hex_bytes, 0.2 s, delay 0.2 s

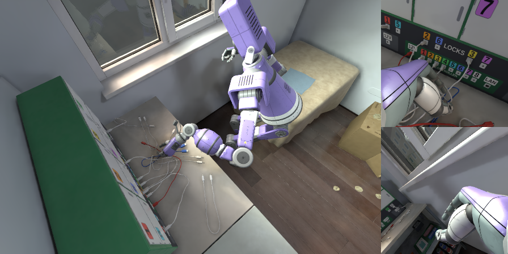R 196 878 1139, -48 36 -80, -86 0 51, 13, tips 15 27 124, 15 66 125, 6 44 74, -10 41 66. L -242 914 448, -73 64 24, 31 0 95, 12, tips 15 -27 124, 15 -66 126, 6 -44 74, -10 -40 66. Base. Camera 1006, -6 84 54, 100 7 0

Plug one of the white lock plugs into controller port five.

800800800800800800DFD80080080080080080080080080080080080079B8288537D07FD829DEE800800800800800800800800800800800800800800800
